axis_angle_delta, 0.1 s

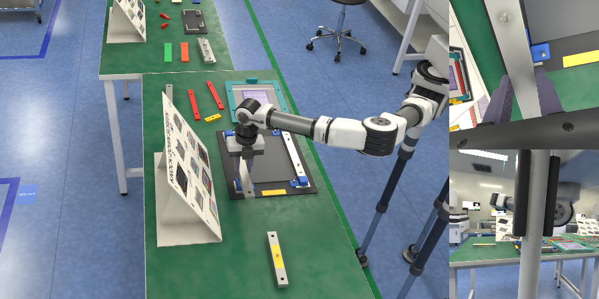R 824 29 901, 0 1 -100, -100 0 0, 27. Base. Camera 1099 1073 1905, -15 -74 -65, -99 16 5

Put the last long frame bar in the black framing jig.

position: -0.2 -5.4 0.1; rotation: -0.12 -0.14 -0.98 0.3; gripper: 1.4
base: 0.0 0.0 0.0
